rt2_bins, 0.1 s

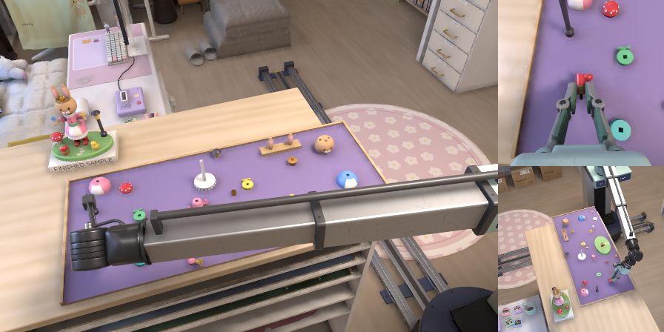R 1072 -327 881, 7 -64 -77, -100 -9 -2, 14. Base. Camera 874 295 1669, -17 -68 -71, -96 28 -4

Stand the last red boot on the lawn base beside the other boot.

0 116 129 137 137 112 118 255 128 128 128
